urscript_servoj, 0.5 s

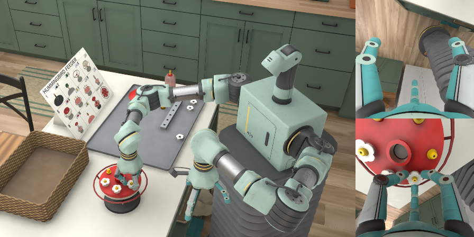R joints 80 33 -78 90 -141 120 46, 541 -183 140, -1 -3 -100, -86 51 0, 30, tips 0 -23 146, 19 12 147, -20 11 146. L joints 109 36 -86 111 -112 121 -54, 429 143 324, 0 0 -100, 0 -100 0, 142, tips 0 82 147, 71 -41 147, -71 -41 147. Torso joints 384. Base. Camera 921 884 1362, -37 -68 -63, -88 47 1
servoj([1.3879, 0.5719, -1.3667, 1.5746, -2.4527, 2.1020, 0.7970]) # right
rq_move(202) # right
set_thumb([0.000, -0.023, 0.146]) # right
set_index([0.019, 0.012, 0.147]) # right
set_middle([-0.020, 0.011, 0.146]) # right
servoj([1.9037, 0.6198, -1.5018, 1.9393, -1.9526, 2.1205, -0.9456]) # left
rq_move(0) # left
set_thumb([0.000, 0.082, 0.147]) # left
set_index([0.071, -0.041, 0.147]) # left
set_middle([-0.071, -0.041, 0.147]) # left
set_torso([0.384])
set_base([0.000, 0.000, 0.0000])

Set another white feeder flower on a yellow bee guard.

servoj([1.4235, 0.5738, -1.3688, 1.5803, -2.4381, 2.1301, 0.7881]) # right
rq_move(178) # right
set_thumb([0.000, -0.031, 0.147]) # right
set_index([0.027, 0.016, 0.147]) # right
set_middle([-0.027, 0.015, 0.146]) # right
set_base([0.000, 0.000, 0.0002])
